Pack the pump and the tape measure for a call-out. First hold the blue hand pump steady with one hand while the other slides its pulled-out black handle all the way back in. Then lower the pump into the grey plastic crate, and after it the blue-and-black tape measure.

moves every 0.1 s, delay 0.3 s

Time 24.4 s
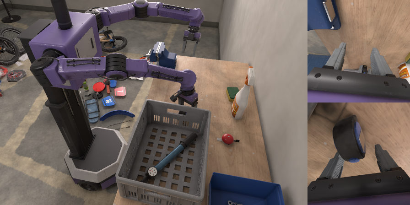C545 R549709446512599497429511570072e466625428 L556682542485591461593500464058e482627579

R492500488496510503500
R491500487495511504500
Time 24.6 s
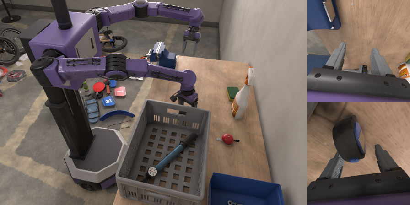C545 R548709446512599497430510571072e466625428 L556682542485591461593500464058e482627579

R490500487495512504500
R491500488495511504500
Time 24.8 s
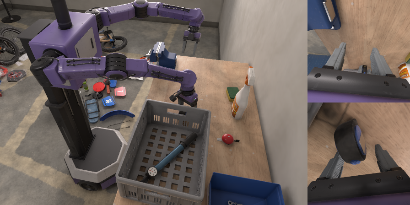C545 R547709444510599495433510573072e466625428 L556682542485591461593500464058e482627579

R492500489496510504500
R494500492497507503500
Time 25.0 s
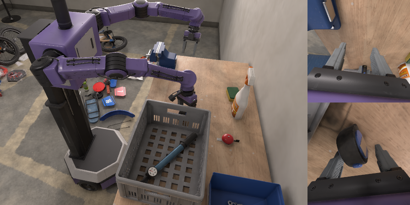C545 R546709442508599492437511577072e466625428 L556682542485591461593500464058e482627579

hold
hold
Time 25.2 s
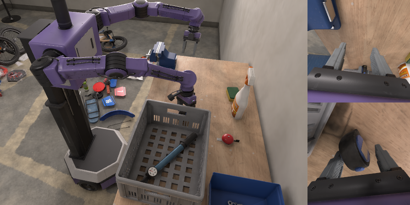C545 R545709440505599489442512581072e466625428 L556682542485591461593500464058e482627579

hold
R500500500500500500460
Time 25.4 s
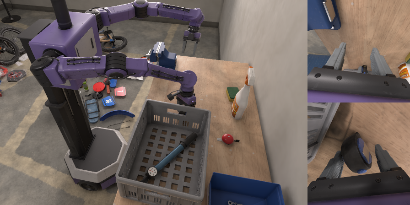C545 R544709439503599487445512583072e466625429 L556682542485591461593500464058e482627579

R500500500500500500460
R500500500500500500460
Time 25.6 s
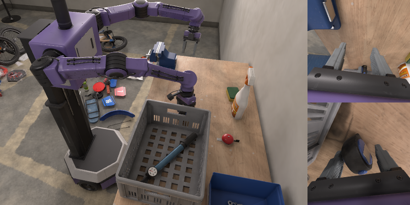C545 R544709439502599487446512583072e466625429 L556682542485591461593500464058e482627579

R500500500500500500460
R500501500500500500490
